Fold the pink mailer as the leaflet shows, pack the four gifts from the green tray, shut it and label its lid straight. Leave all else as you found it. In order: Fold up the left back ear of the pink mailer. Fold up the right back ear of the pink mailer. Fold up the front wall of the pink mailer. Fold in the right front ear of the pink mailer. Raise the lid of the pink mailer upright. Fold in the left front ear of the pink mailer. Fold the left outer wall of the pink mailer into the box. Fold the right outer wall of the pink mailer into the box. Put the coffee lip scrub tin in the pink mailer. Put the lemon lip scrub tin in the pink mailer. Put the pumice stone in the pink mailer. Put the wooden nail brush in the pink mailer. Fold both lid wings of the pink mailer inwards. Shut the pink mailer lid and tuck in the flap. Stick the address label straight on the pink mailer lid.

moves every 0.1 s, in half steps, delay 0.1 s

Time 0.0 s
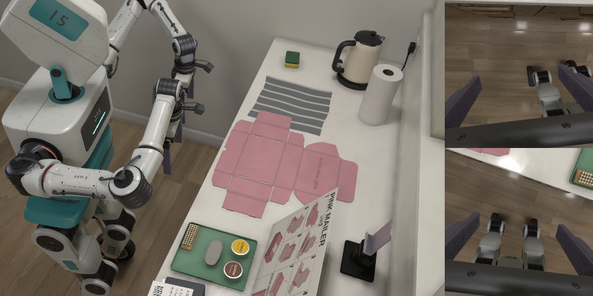C545 R472750484500600500484500401128e455701413 L478754546500600500484500401128e438677609

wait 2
R497500501501502503500
R491502504502506504500
R484504504505510508500e497496493
R478506505507512511500e496498488
R473506507508516514500e495500485
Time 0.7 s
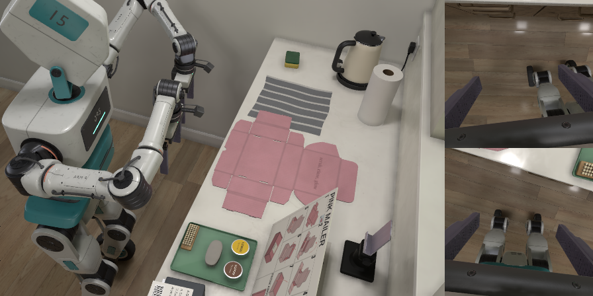C545 R469751485495600503478502403128e454700412 L478754547500600500484500401128e438677609

R464506509507520519500e495500485
R459502510509524524500e493496484
R455500512511530528500e492500479
R450496517512534531500e490498475
R446490519510538534500e490500475
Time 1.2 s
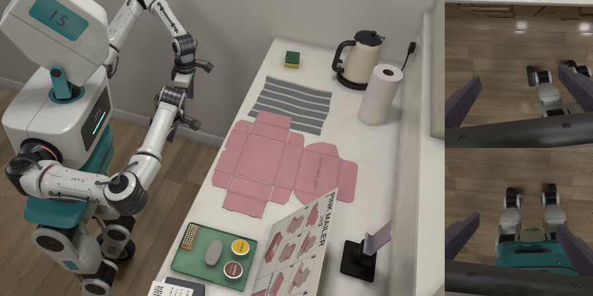C545 R457751488475595516453502412128e452700406 L478754547500600500484500401128e438677609

R443484521508542540500e490502475
R443476524509546547500e487502471
R447466526507550551500e485502470
R449456530506554555500e482500468
R456446534504558563500e480500464
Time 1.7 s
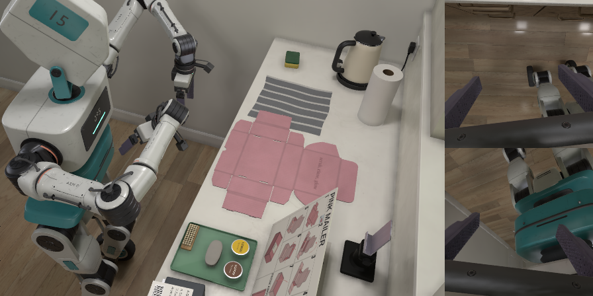C545 R442743495449576540422478441128e448700399 L478754547500600500484500401128e438677609

R468436534501560568500e480502464
R481426535499562574500e477500465
R497418536497562582500e475502464
R517412534497562590500e475506464
R540406531497564594500e472506462
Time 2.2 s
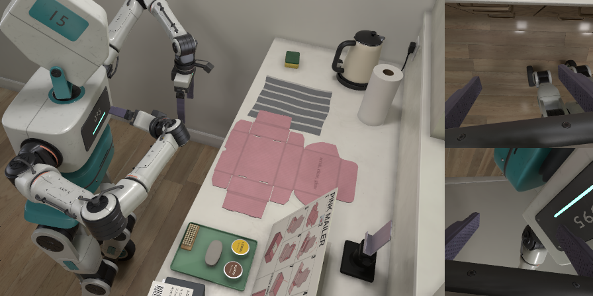C545 R439723505442534574439422488128e442700389 L478754547500600500484500401128e438677609

R564406525499564598500e469504462
R590408517500564603500e468502464
R614414509505564608500e469500470
R633426497508564610500e468500469
R644446482510562607500e470500472
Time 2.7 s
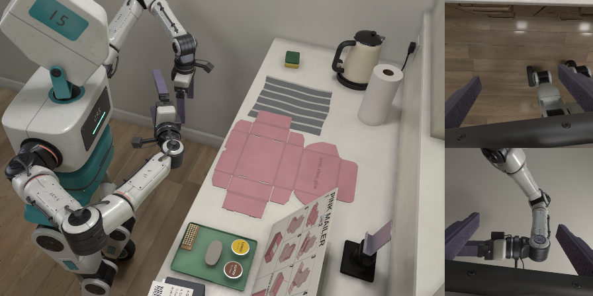C545 R466699509485493599532405498128e433700380 L478754547500600500484500401128e438677609

R643468470511560598500e471498475
R629490461510558591500e474496482
R611508455509554585500e477496484
R591526450506550579500
R574538444505548573500
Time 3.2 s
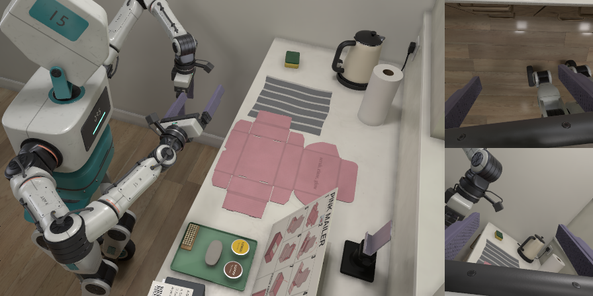C545 R499698498544498590582461459128e427698375 L478754547500600500484500401128e438677609

R555552440504546570500
R535564439501542568500
R515570437498540564500e481486493
R496572437496540561500e485494493
R482574437494538560500e487494494
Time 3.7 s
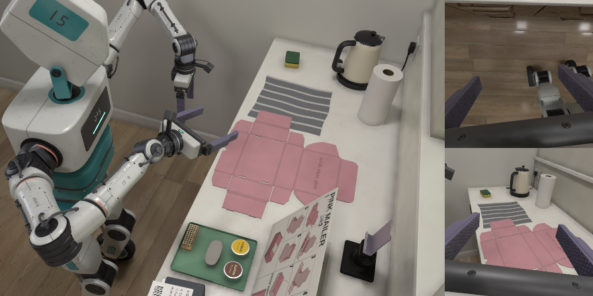C545 R506715481567534566567512427128e422696372 L478754547500600500484500401128e438677609

R467572438492536556500e487490494
R453570439489534552500e487492494
R444566438489532549500e487492494
R436560440485528547500e489492495
R431552440485526545500e489492498
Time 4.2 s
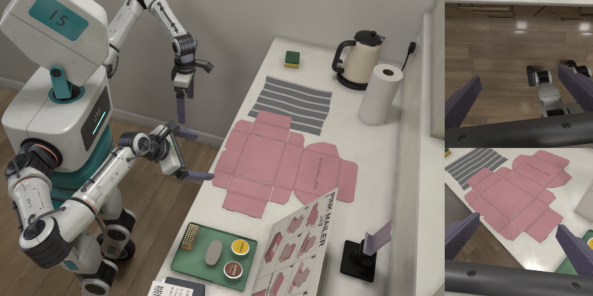C545 R493733464558570541530529409128e418694371 L478754546500600500484500401128e438677609

R428544442485526540500e490496497
R427536444483522536500e492494498
R428532445482520534500e492494498
R431526449482518529500e494496499
R433518452483516527500e494494499
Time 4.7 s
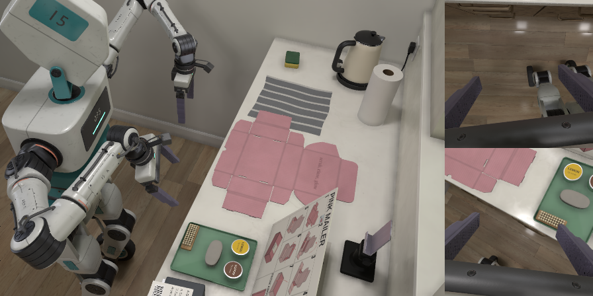C545 R473743448538591518501520402128e415694369 L478754547500600500484500401128e438677609

R439512454484514523500e495494501
R448508459485512521500e496496500
R454506465487510518500e497496501
R459504471487510513500e501496503
R466502475488508512500
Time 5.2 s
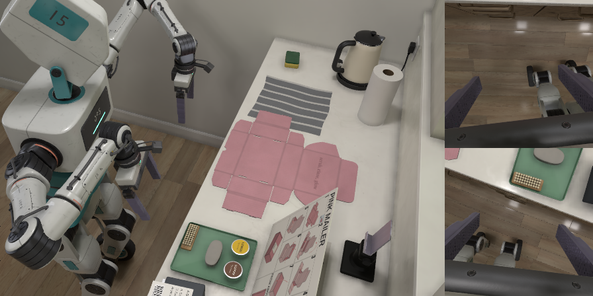C545 R458745438522597502487505401128e413693369 L478754546500600500484500401128e438677609

R474500482492504509500
R482500487496504507500
R491500492
R498500496499500502500
hold
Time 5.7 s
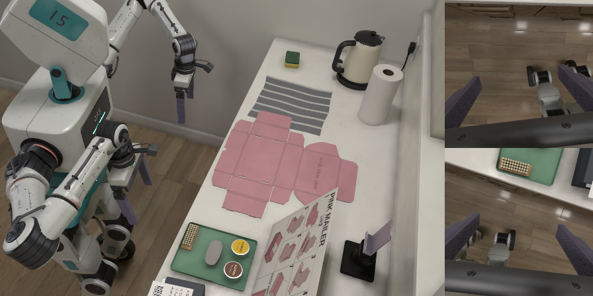C545 R454745434517598498484500401128e412692369 L478754547500600500484500401128e438677609

hold
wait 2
L501498503500498500500
L502496508500496500500
L502496515499494497500
L503494518499492497500e481500512
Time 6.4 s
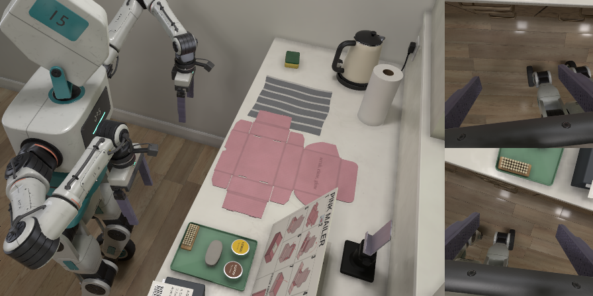C545 R454745434517598498484500401128e412692369 L479754548501600500487500401128e437677611

L502492520499490497500e478498513
L503490523498490496500e475500515
L502492527498488496500e472504518
L502490532497486498500e470508519
L501490533497486498500e466510521
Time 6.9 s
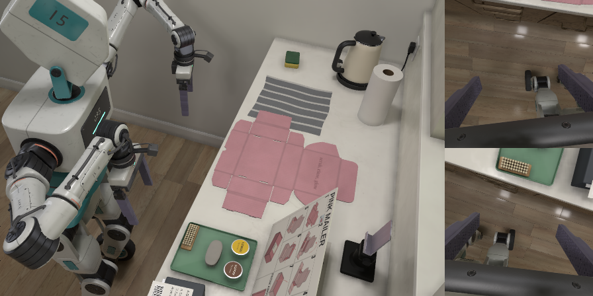C545 R454745434517598498484500401128e412692369 L479751555504600498498498400128e429678615

L499490532495484497500e465514523
L497492531493482496500e464518525
L496494530493482496500e464522525
L493496526492484498500e467526524
L493498524489484498500e468530522
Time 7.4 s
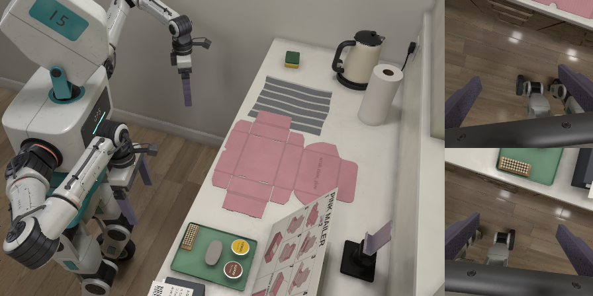C545 R454745434517598498484500401128e412692369 L478749564508599491514490401128e419684622

L493500519488486500500e469534524
L493502515487488499500e473540521
L493504508487488499500e479544520
L491506499486490501500e484546518
L492506493486492501500
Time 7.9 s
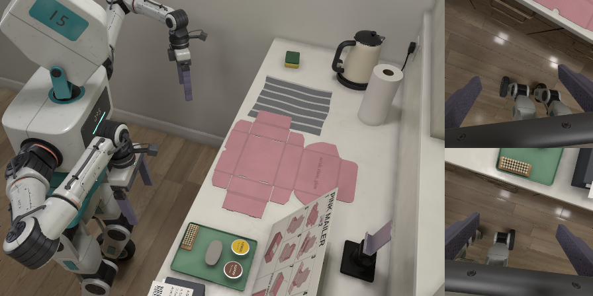C545 R454745434517598498484500401128e412692369 L476750566511597479525477406128e413697629

L494508487486494501500
L494508480485498502500e503554511
L493506473485502502500e512554507
L495506466487504502500e521550504
L496504460487506502500e528548503
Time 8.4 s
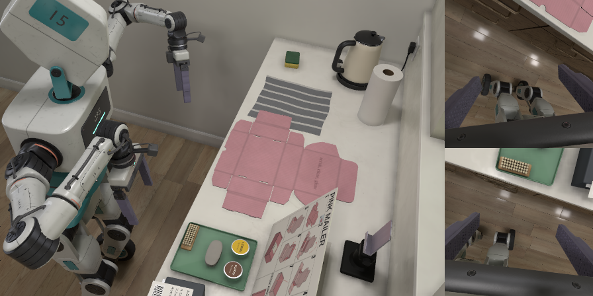C545 R454745434517598498484500401128e412692369 L475752560510593465526464410128e414710631

L495502457490508501500
L495500455493510500500e539540493
Re500500500 L494498452493512500500e544530489
L495494450496514500500e547520489
L494492452498516499500e552512485
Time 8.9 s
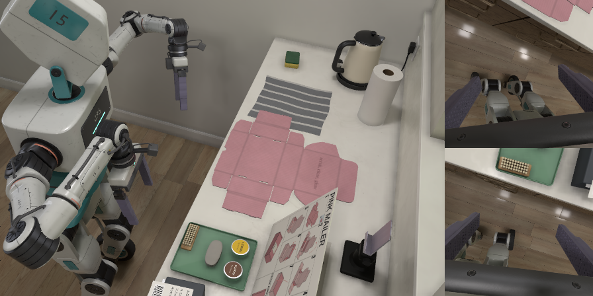C545 R454745434517598497484500401128e412692369 L473751548505591458517458411128e425720629

L493494454502516497500e550504483
L491494457505516496500e549496481
Re499498502 L491492462507516497500e548488478
L492492467508516495500e545482480
Re499500502 L493492473511514493500e541476478
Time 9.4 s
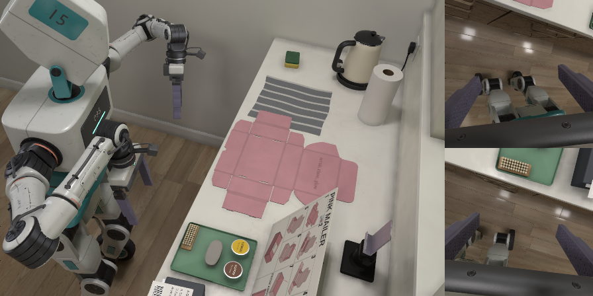C545 R454745434517599497484500401128e412692369 L471750536502593462502462407128e439718623

L493492477513512494500e538470476
L494492480513512494500e532464478
L495494485514510492500e529462475
L496494491515508490500e525466478
L499494495514508492500e520466479
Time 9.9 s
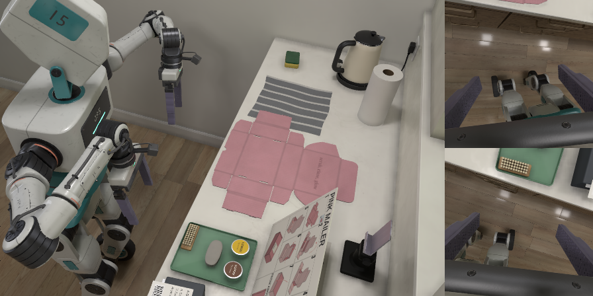C545 R454745434517598497484500401128e412692369 L470748532506597475490476403128e448709616

L499494497514506492500e515462479
L500496500514506492500e510458480
L501496503514504492500
L502494504514502492500e509470485
L502494504511502493500e504468486
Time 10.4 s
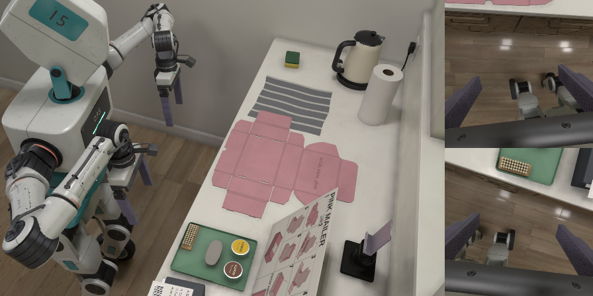C545 R454745434517598497484500401128e412692369 L470746532512599489485491402128e451699611

L502496504510502495500
L503496507509500496500e501478491
L503496507508500495500
L502496504505500496500
L502498501504500498500e499486495
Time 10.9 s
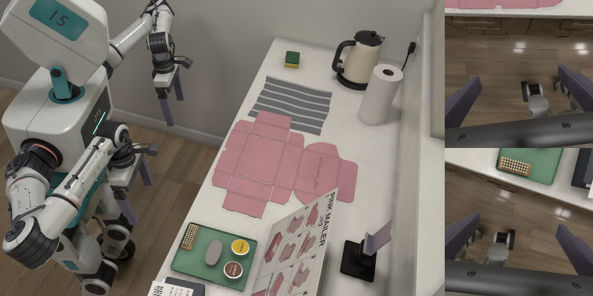C545 R454745434517598497484500401128e412692369 L471745533517599496484499401128e452694609

hold
L500500500
hold
hold
hold
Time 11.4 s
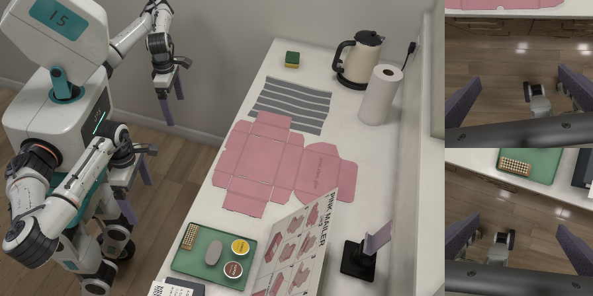C545 R454745434517598497484500401128e412692369 L471745533517598497484500401128e451692608

B500500502
B500500508
B500500517
B500500528
R501500503 L499500502 B500500539
B500500548
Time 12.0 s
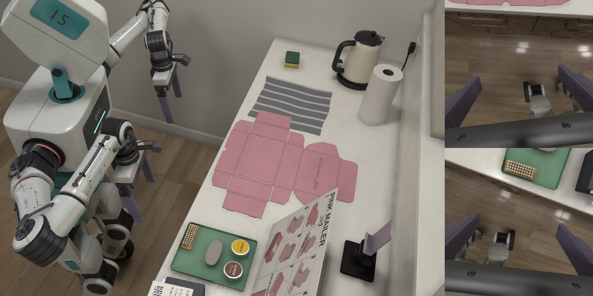C545 R458745439517598499490500400128e423692372 L468745539517598498490500400128e442692614

B500500555
L499500502 B500500562
B500500569
B500500574
B500500577
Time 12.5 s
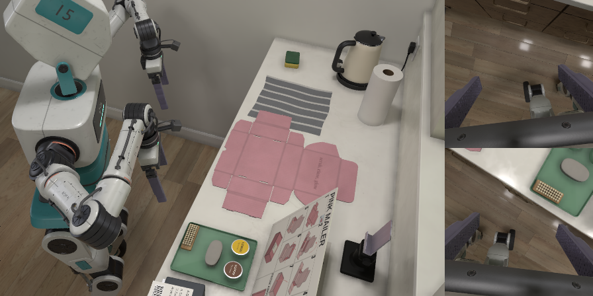C545 R469745459517599503514500401128e452692386 L456745559517598502514500401128e411693626

B500500578
R500500500 B500500578
B500500577
B500500575
B500500572
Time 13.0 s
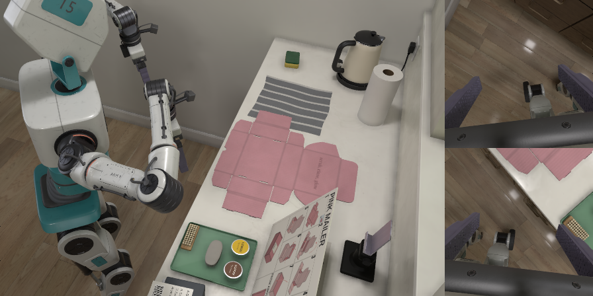C545 R477745488515599507542500409128e481692412 L434745578516598507542500409128e372693629

B500500566
B500500560
B500500552
B500500543
B500500534
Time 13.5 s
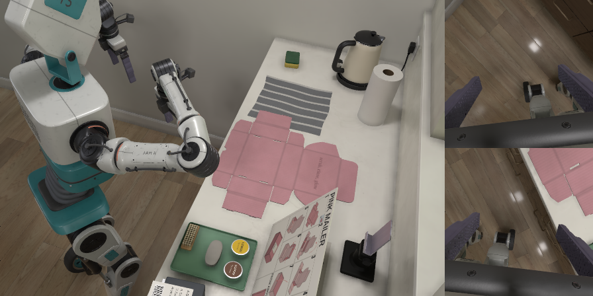C545 R476745510513599511562500421128e497692436 L414745589514598511562500421128e343693625

B500500524
R501500498 L503500499 B500500514
B502500505
R501500498 B512500500
B527500499
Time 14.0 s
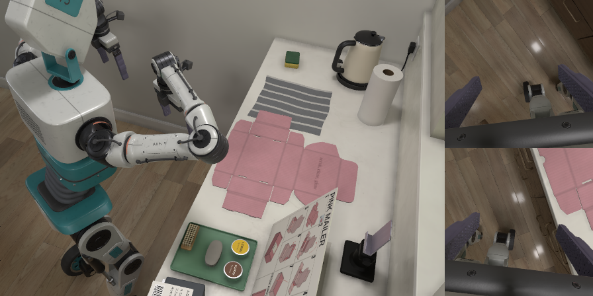C545 R476745516513598512567500426128e502692443 L409745591513598512567500426128e339692624

B541500500
B551500500
B556500500
B554500500
B548500500
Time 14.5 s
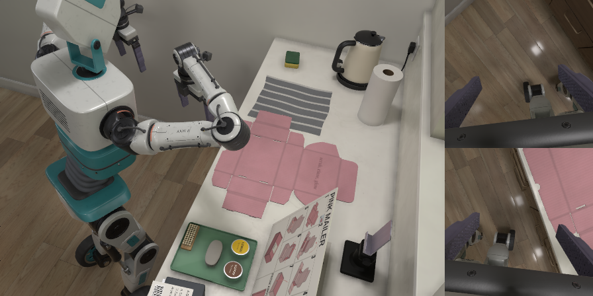C545 R495745533513598512567500426128e521692461 L428745608513598512567500425128e359692642

B537500500
B522500500
B507500499
B499500493
B498500484
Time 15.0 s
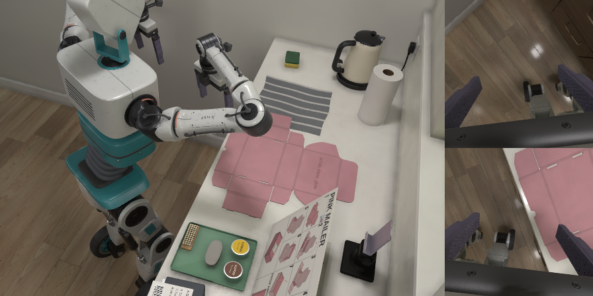C545 R505745542512599511566500425128e529692467 L439745617513599511566500425128e368692650

B499500474
R503502499 L504500500 B500500464
B501500455
B501500447
B501500440
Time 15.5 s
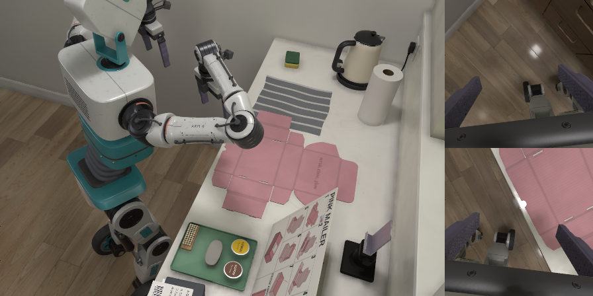C545 R506745529514598510556500417128e519692450 L450745612514598510556500417128e387692654

B500500433
L501500498 B500500428
L501500498 B500500425
B500500422
R500500500 B500500421
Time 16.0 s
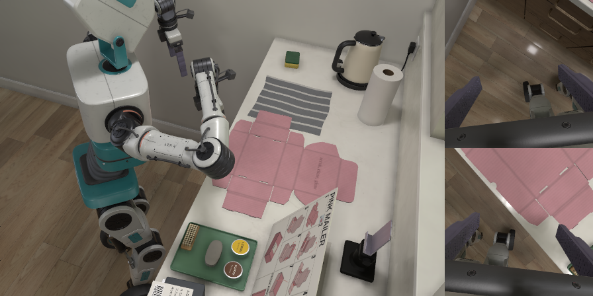C545 R504745503516598506532500405128e495692422 L473745598516599506532500405128e424692655

B500500421
B500500422
B500500425
B500500429
B500500435
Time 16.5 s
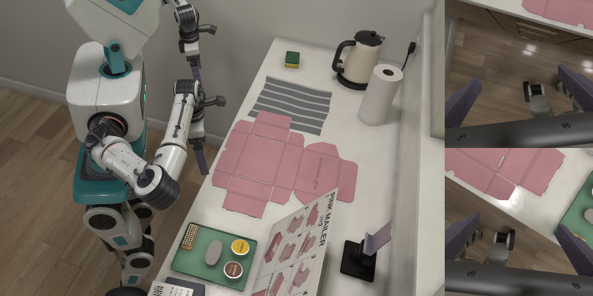C545 R494745476517598501503500400128e462692402 L492745576517599501503500400128e462692645

B500500441
B500500448
B500500456
L499500502 B500500465
B500500475
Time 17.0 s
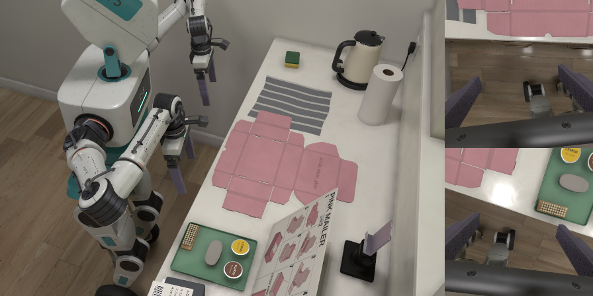C545 R483745460517598497483501402128e438692394 L500745558517599497483500402128e483692633

B500500485
R502500501 L501500503
hold
hold
hold
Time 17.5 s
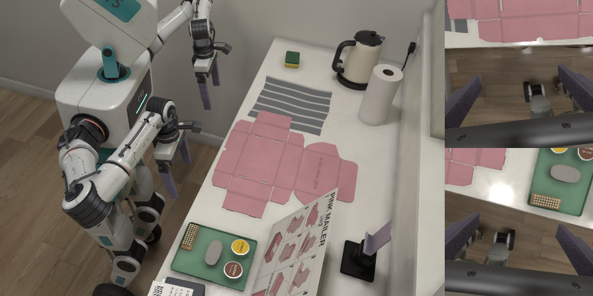C545 R480745457517598497479500402128e435692394 L502745555517598496479500402128e486692631

R500500500
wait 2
R536512526506500501483 L538512502500502500483
R570522554513502501467 L580524504502502501467
R587528565515502502500 L596530507502502501500
R587528565515502502460 L595528506500504500460
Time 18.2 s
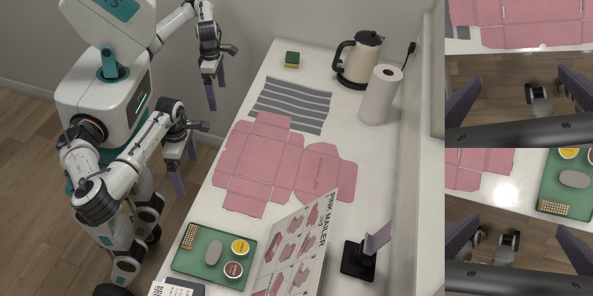C545 R490748465516599503478506403128e446692399 L513749556516599497478500402122e489696630

R583526564516502500460 L591526504500504500467e517514487
R583526564517502499460 L593528505501502498472e519508481
R585528564517502499472 L595528506501502498500
R585528564518502501460e555518545 L595526506500502500483
R585526564518502501460 L593526505500504500500
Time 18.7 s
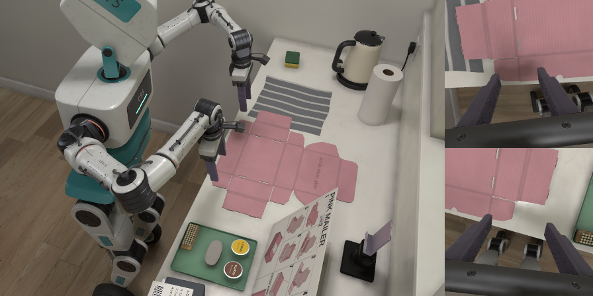C545 R513756482514598517476520405088e463697410 L538756557515599497475501403051e495700625

R584526563516502500460 L593528505501504498484
R584526563517502499464 L593528505
R584526565517502499465 L596526504501502498484
R585526564516502500500 L594526503501504498500e530508446
R584530563516502500488 L592530502501504498487e529506440
